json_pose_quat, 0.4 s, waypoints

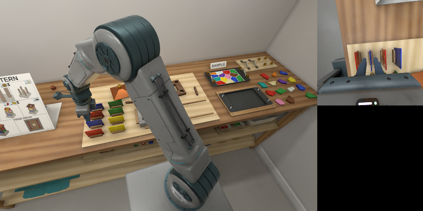R 461 345 109, 1 19 -98, 100 -7 0, 21. Camera -4 129 682, 59 -18 -78, -29 -96 0
{"arm": {"position": [0.461, 0.345, 0.109], "rotation": [0.065, -0.726, -0.680, -0.071], "gripper": 0.021}}

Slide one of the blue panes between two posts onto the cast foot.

{"arm": {"position": [0.461, 0.345, 0.068], "rotation": [0.065, -0.726, -0.681, -0.071]}}
